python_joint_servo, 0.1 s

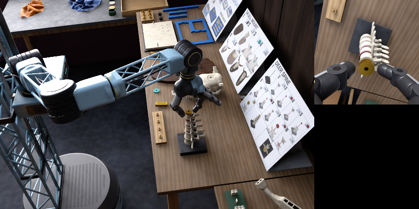R joints 68 74 91 92 106 -91 -171, 718 -282 1069, 0 0 -100, 97 26 0, 34, tips 0 -30 176, 30 125 157, 0 27 178, -30 124 157. Torso joints 554. Base. Camera 535 -1292 2041, 4 74 -67, 99 -12 -8
arm.servo_j([1.187, 1.297, 1.588, 1.599, 1.843, -1.581, -2.985])
arm.gripper.move(0.034)
arm.move_thumb(0.000, -0.030, 0.176)
arm.move_index(0.030, 0.125, 0.157)
arm.move_middle(0.000, 0.027, 0.178)
arm.move_ring(-0.030, 0.124, 0.157)
torso.move(0.554)
base.move(0.000, 0.000, 0.000)

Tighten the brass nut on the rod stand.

arm.servo_j([1.184, 1.294, 1.585, 1.597, 1.841, -1.585, -2.998])
arm.move_index(0.030, 0.124, 0.157)
arm.move_middle(0.000, 0.028, 0.178)
